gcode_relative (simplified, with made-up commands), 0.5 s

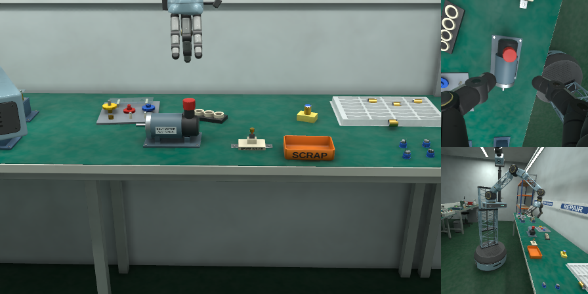R 711 330 274, -5 -12 -99, -44 -89 13, 52, tips 0 -39 176, 30 123 158, 0 36 178, -30 123 158. Base. Camera 27 -1075 681, 45 79 -41, 87 -49 -1

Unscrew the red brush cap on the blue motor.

G91 G1 X-11.8 Y40.2 Z-18.2 A5.8 B-2.3 C-21.7 S52.4
